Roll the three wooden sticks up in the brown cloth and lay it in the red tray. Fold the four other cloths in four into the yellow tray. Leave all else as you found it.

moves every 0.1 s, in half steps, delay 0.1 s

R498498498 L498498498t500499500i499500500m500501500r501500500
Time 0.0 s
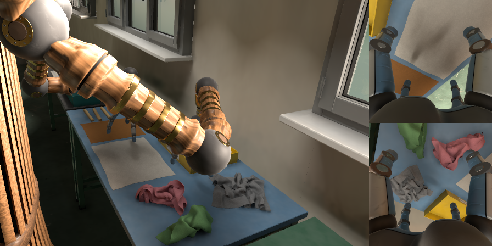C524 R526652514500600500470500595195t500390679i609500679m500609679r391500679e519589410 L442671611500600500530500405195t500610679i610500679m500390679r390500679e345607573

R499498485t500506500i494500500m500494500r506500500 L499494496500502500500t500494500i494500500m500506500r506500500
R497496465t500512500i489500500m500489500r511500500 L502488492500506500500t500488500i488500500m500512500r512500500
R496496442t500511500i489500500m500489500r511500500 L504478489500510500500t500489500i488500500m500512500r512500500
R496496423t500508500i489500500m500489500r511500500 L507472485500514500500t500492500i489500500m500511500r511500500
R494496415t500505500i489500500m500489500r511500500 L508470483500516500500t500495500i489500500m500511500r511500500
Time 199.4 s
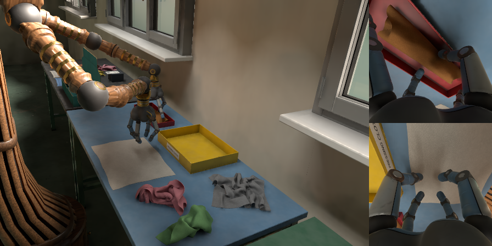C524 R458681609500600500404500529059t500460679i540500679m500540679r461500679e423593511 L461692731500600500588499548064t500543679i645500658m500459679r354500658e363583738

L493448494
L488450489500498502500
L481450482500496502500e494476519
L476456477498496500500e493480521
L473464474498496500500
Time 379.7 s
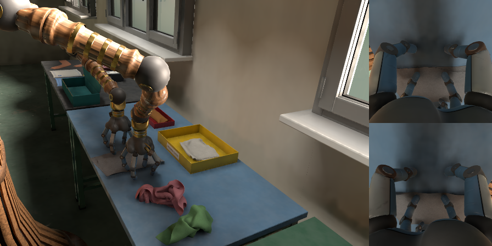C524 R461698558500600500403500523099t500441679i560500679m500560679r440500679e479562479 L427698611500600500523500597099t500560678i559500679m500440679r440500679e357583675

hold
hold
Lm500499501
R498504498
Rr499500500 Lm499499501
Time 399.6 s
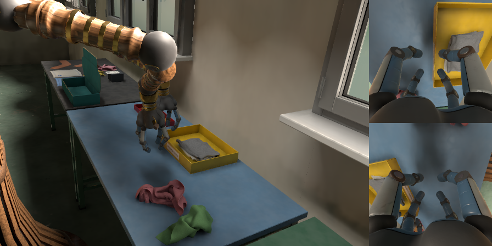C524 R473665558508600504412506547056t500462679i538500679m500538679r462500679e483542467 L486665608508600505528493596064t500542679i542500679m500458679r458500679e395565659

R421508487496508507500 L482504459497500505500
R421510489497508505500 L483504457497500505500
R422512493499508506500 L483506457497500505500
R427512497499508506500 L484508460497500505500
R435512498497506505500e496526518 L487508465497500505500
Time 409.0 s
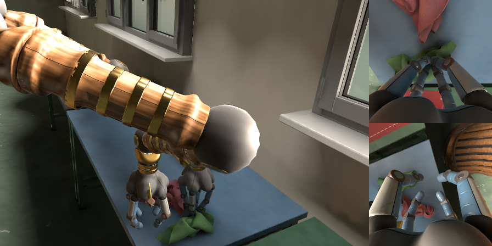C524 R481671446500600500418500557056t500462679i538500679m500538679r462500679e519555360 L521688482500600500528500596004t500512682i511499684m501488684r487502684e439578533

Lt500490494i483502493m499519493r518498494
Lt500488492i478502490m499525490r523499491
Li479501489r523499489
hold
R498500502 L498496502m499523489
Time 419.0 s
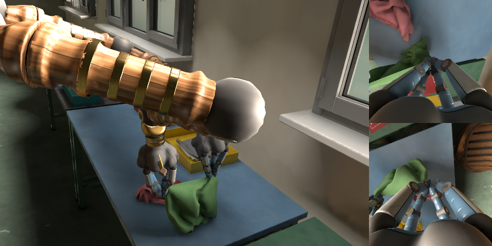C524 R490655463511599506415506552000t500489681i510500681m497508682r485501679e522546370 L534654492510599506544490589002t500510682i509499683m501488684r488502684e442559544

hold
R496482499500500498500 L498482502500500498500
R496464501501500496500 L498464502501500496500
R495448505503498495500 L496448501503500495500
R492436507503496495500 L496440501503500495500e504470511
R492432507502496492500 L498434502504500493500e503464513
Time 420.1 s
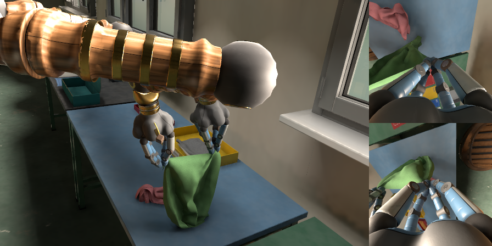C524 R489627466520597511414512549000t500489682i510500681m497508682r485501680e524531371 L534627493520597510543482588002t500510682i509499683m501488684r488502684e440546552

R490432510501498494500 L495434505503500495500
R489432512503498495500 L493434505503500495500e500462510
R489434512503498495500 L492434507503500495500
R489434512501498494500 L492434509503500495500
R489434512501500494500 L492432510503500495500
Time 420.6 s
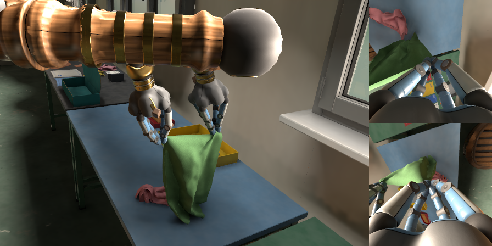C524 R487608469525596514413516548000t500489682i510500681m497508682r485501680e525519374 L533608495525596513542477588002t500510682i509499683m501488684r488502684e439536556

R487434514502500492500e498456518 L491432512503500495500
R485434515502498492500e498454518 L489434512505498495500
R485436515503498495500e494460517 L487434512503498495500
R485442513503498495500 L489440512503500495500
R487450512501498494500 L492448510503500495500
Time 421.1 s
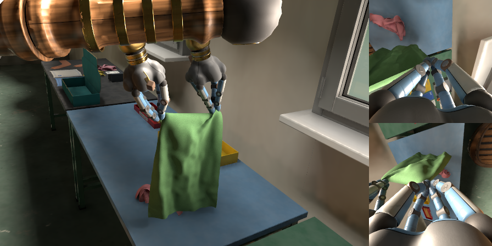C524 R485590473531594517414520547000t500489682i510500681m497508682r485501680e524507379 L531590498531594516540472587002t500510682i509499683m501488684r488502684e436527561

R490462508 L492460509503500497500
R493474505500500498500 L494474507e497484505
R496486501 L497486503e500490500
Le502500498
hold
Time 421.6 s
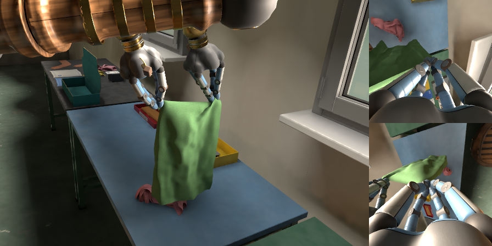C524 R483582475533593517414522547000t500489682i510500681m497508682r485501680e523501381 L530582500533593518540470587002t500510682i509499683m501488684r488502684e434521563

L498500498500500498500
R496498499
hold
hold
hold
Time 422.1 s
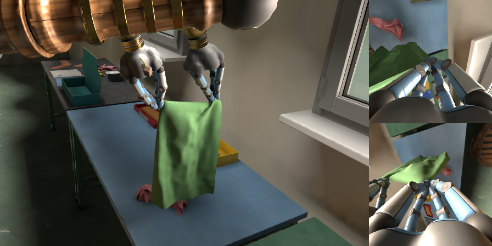C524 R483582475533593517414522547000t500489682i510500681m497508682r485501680e523501382 L530582500533593518539469587002t500510682i509499683m501488684r488502684e434521563

hold
hold
hold
hold
hold
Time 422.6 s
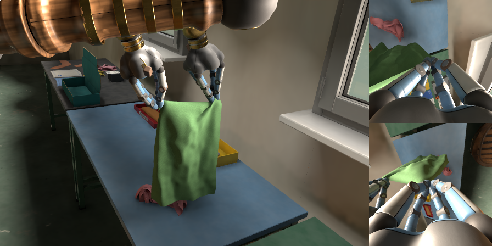C524 R484582475533593517414522547000t500489682i510500681m497508682r485501680e523501382 L530582500533593518539469587002t500510682i509499683m501488684r488502684e434521563

hold
hold
hold
hold
hold
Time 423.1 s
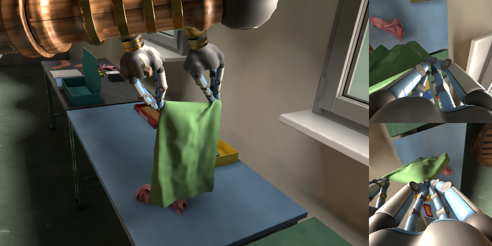C524 R483582475533593517414522547000t500489682i510500681m497508682r485501680e523501382 L530582500533593518539469587002t500510682i509499683m501488684r488502684e434521563

hold
hold
hold
hold
B500503500
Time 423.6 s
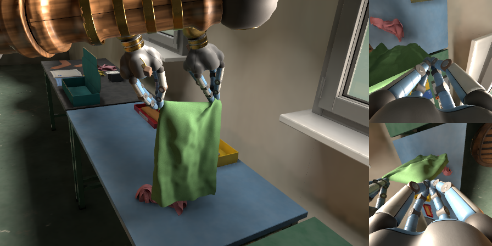C524 R483582475533593517414522547000t500489682i510500681m497508682r485501680e523501382 L530582500533593518539469587002t500510682i509499683m501488684r488502684e434521563

B501509500
B502517500
B502525500
B503533501
B503539501
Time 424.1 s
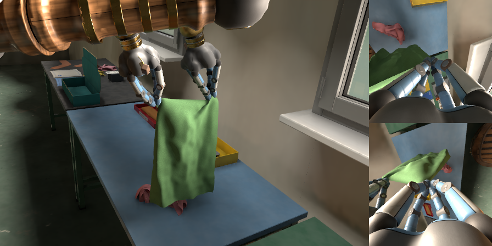C524 R480582482533593518414521547000t500489682i510500681m497508682r485501680e520501388 L527582508533593518539469587002t500510682i509499683m501488684r488502684e431521569

B504545501
L498498500 B504550501
B505554500
B505557500
B505561501
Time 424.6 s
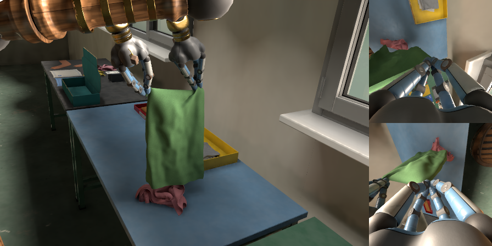C524 R469582508533593518414522546000t500489682i510500681m497508682r485501680e510501413 L515582534533593518539469587002t500510682i509499683m501488684r488502684e421521594

B505563502
B506564501
B506564501
B505563501
B505560501
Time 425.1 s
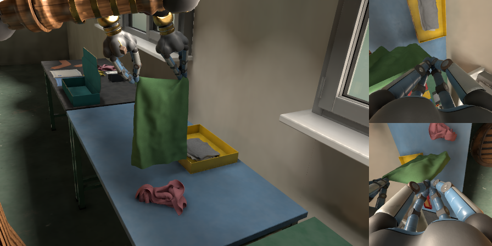C524 R455582542533593518414522546000t500489682i510500681m497508682r485501680e496501446 L501582568533593518539470587002t500510682i509499683m501488684r488502684e407521626

B505557501
B505554501
B504550501
B504544501
B503538501
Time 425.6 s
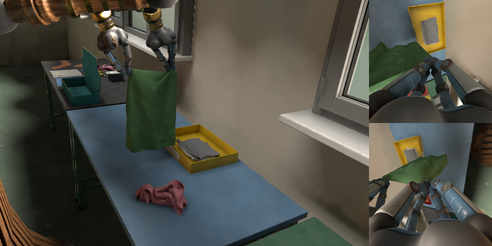C524 R442582571533593517414522546000t500489682i510500681m497508682r485501680e484501475 L488582597533593518539470587002t500510682i509499683m501488684r488502684e393521656

B503531501
B502524500
B502517500
B501509500
hold
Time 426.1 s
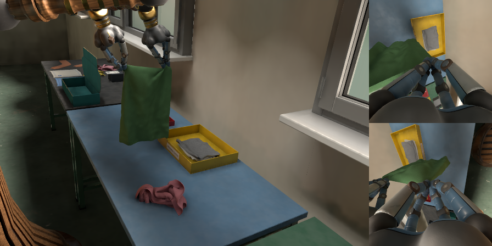C524 R437582584533593518414522545000t500489682i510500681m497508682r485501680e477501490 L483582610533593518538470587002t500510682i509499683m501488684r488502684e387521670

hold
hold
hold
hold
hold
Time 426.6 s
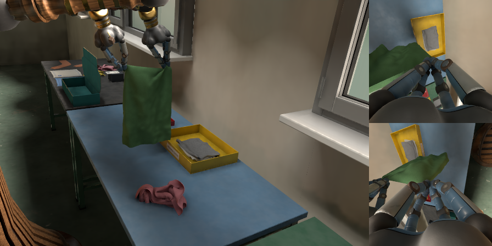C524 R437582583533593518414522546000t500489682i510500681m497508682r485501680e477501491 L483582609533593518538469587002t500510682i509499683m501488684r488502684e386521671

hold
hold
hold
hold
hold
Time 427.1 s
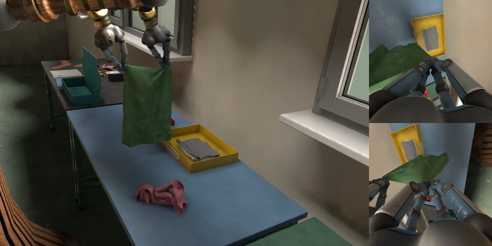C524 R437582584533593518414522545000t500489682i510500681m497508682r485501680e477501491 L483582610533593518538470587002t500510682i509499683m501488684r488502684e386521671

L496498499
R495500495498494500500 L495500495500500500500
R492502490494486499500 L494502491
R491504486493478496500 L491504484500500502500
R489504483491474496500 L490504479
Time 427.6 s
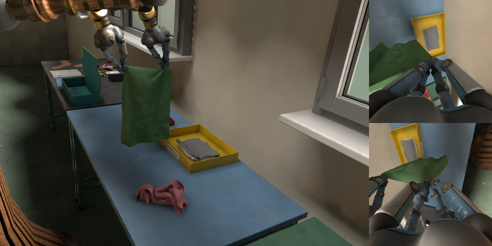C524 R436583582532593518411524538000t500489682i510500681m497508682r485501680e477501490 L482583608532593518539470587002t500510682i509499683m501488684r488502684e387522671

R488504481491474496500 L489506477
R488506481491472496500 L488508479500502500500
R487508483491472496500 L490508481500502502500
R489508483488472497500 L490506481
R489508483488472497500e498490491 L490508481498500502500
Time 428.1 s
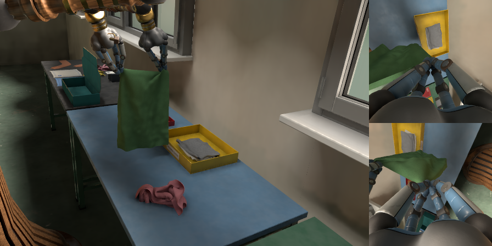C524 R434585578531593517405529511000t500489682i510500681m497508682r485501680e477500488 L480585603531594517540471587002t500510682i509499683m501488684r488502684e389523669

R489508483491474496500 L489510483
R489508483491474496500 L489510483500500502500
R489510483490472498500 L489510483500500502500
R489510485490472498500 L491510484500500502500
R489512485490472498500 L491512484500500502500
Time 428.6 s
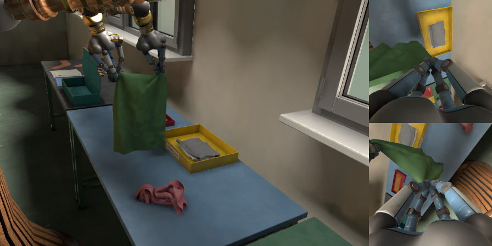C524 R432588573529594516407532482000t500489682i509500681m498508682r485501680e477497486 L477588598529594516540473587002t500510682i509499683m501488684r488502684e390525667

R489512485490472498500 L491514486498500502500
R489512485490472498500 L491514486498500502500
R489514485490472498500e500494492 L491512486500500502500
R489514485490472498500 L491514486500500502500
R489512485492476498500 L492514488498500502500e503506497
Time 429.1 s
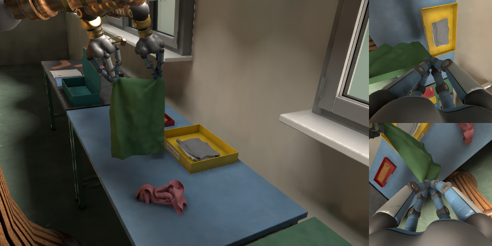C524 R430593569527595515417531454000t500489682i509500681m498508682r485501680e476496485 L475592594527595515541475588002t500510682i509499683m501488684r488502684e392528665

R490512488492480498500 L493512492
R493510492494484501500 L495508495500500500500
R493506496496488501500 L497506497
R495502497498494500500 L498502500500500500500
L498498500
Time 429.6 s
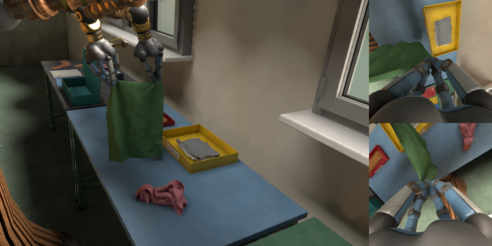C524 R429595567526596514425529440000t500489682i509500681m498508682r485501680e476496484 L474595591526596514542476588002t500510682i509499683m501488684r488502684e393529664

hold
hold
hold
hold
hold
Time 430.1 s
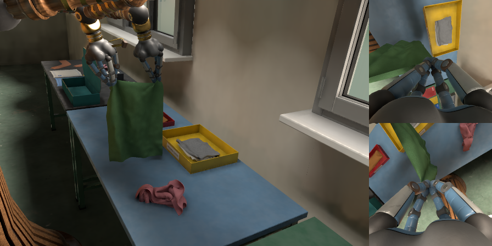C524 R429595567526596514426529440000t500489682i509500681m498508682r485501680e476496484 L474595591525596514542476588002t500510682i509499683m501488684r488502684e393529664

hold
hold
hold
hold
hold
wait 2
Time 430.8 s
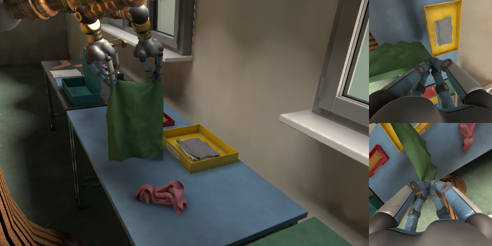C524 R429595567526596514426529440000t500489682i509500681m498508682r485501680e476496484 L474595591525596514542476588002t500510682i509499683m501488684r488502684e393529664

hold
hold
hold
hold
hold
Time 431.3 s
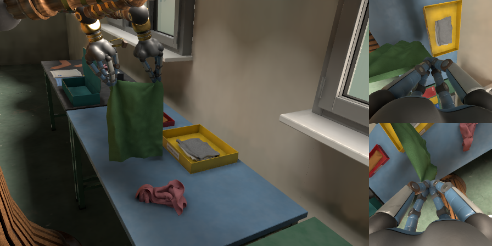C524 R429595567526596514426529440000t500489682i509500681m498508682r485501680e476496484 L474595591525596514542476588002t500510682i509499683m501488684r488502684e393529664

hold
hold
hold
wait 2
R492506507 L496508507500500500500
R491516514500500502500 L493516515
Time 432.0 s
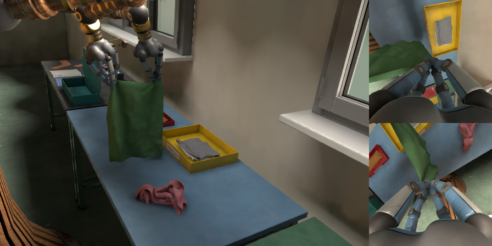C524 R429596567526596514426529440000t500489682i509500681m498508682r485501680e476496484 L474595591525596514542476588002t500510682i509499683m501488684r488502684e393529664

R489524524 L487524524498500500500
R485528532500500502500 L483528531498500502500
R480528535499500504500 L482528535
R478528534 L480526535500498502500
R476526534500500502500 L479526532
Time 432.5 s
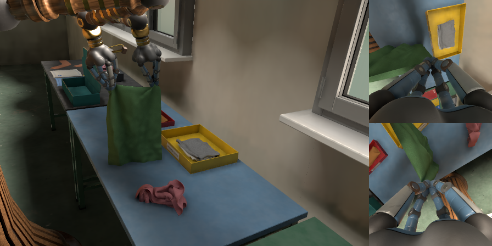C524 R426603574523596513425526439000t500489682i509500681m498508682r485501680e477503493 L470603599524596513542478588002t500510682i509499683m501488684r488502684e388533669

R477526532 L481526533500500502500
R479526530500500502500e497522544 L481528531e475512523
R479528530499500504500 L483528531498500502500
R481528531499500504500 L483528531497500503500
R481528531499500504500 L483530531499500504500
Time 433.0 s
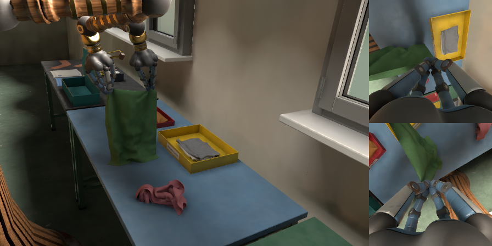C524 R420611583521597511424523439000t500489682i509500681m498508682r485501680e476510506 L465611608521597511543480588002t500510682i509499683m501488684r488502684e380537675

R482530529 L484530529500500502500
R482530529500500502500 L482530529500500502500
R482530529499500504500 L482530529499500504500
R482530529499500504500 L484528529
R482530527 L484528529498500502500
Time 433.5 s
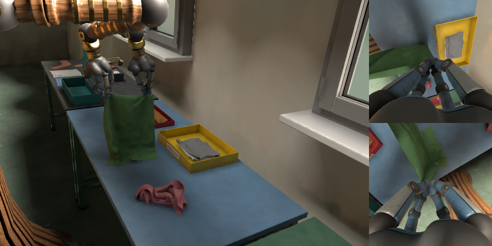C524 R416620592518598510424520439000t500489681i509500681m498508682r485501680e474518516 L461620617518598510544483588002t500510682i509499683m501488684r488502684e373542680

R482530527500500502500 L484530527497498503500e479514510
R482530527499500504500 L484532529499498504500e482512508
R484530527499500504500 L484530527500500502500e479512510
R482528529499500504500 L484528527500500502500
R482528529499500504500e485524530 L484528529499500504500
